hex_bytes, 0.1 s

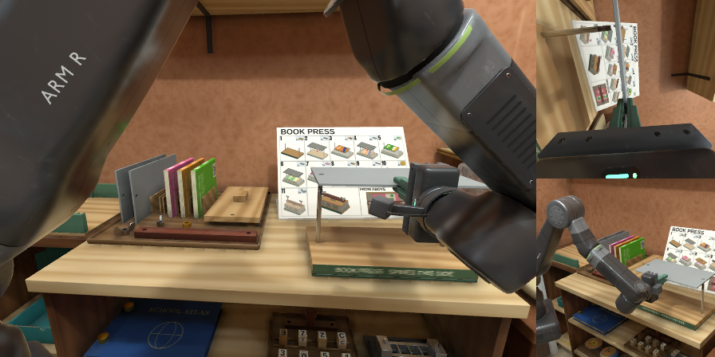R 242 132 471, 6 1 100, 0 -100 1, 4. Base. Camera 1118, 0 24 97, 100 0 0

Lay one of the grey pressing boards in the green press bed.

8037F27FC800800800FF3800800800
